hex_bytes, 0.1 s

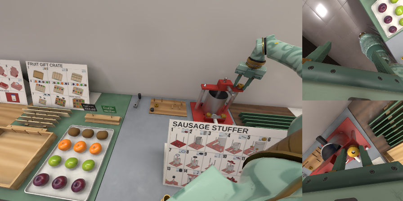R 480 398 530, -1 100 0, 83 1 -55, 35. L -511 282 -79, 0 100 1, 87 0 49, 110. Base. Camera 625, 0 69 72, 100 0 0

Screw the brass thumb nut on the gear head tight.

8008008008047FBAC0CEB800800800800800800000800800800
